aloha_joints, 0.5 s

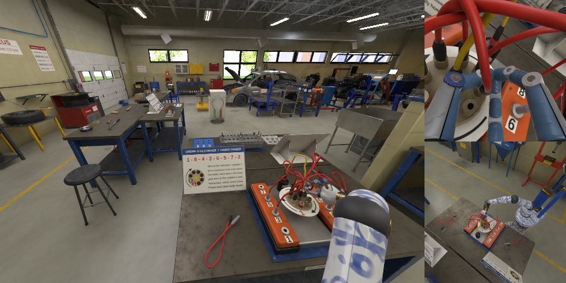R joints 20 51 -25 77 94 73 -26, 704 -181 183, 73 54 -42, 57 -82 -6, 0, tips 0 -9 144, 6 1 142, -5 3 142. Torso joints 558. Base. Camera 29 174 752, 86 22 -46, 25 -97 0
[0.341, 0.899, -0.433, 1.349, 1.640, 1.276, -0.456, 0.00, 0.000, -0.009, 0.144, 0.006, 0.001, 0.142, -0.005, 0.003, 0.142, 0.558, 0.000, 0.000, 0.000]

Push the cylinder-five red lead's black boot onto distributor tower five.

[0.342, 0.901, -0.433, 1.346, 1.639, 1.278, -0.455, 0.00, 0.000, -0.005, 0.143, 0.001, 0.000, 0.141, -0.001, 0.000, 0.140, 0.558, 0.000, 0.000, 0.000]
